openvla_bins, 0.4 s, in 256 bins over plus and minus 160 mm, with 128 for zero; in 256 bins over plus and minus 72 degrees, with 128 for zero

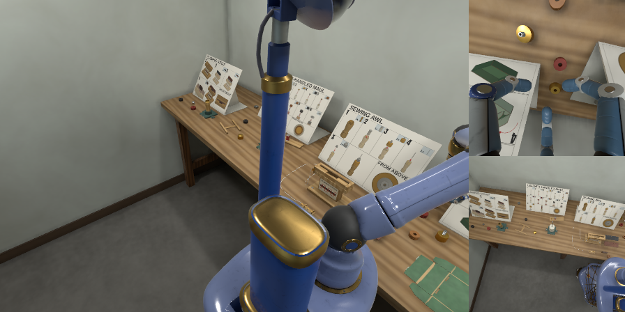R 763 142 1016, 13 81 57, -22 -53 82, 54, tips 0 -35 136, 30 18 136, -30 18 136. Base. Camera 1659, -3 -80 -60

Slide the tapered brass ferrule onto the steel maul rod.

146 137 148 128 141 134 97 128 128 128 128 128 128 128 128 128 128 128 128
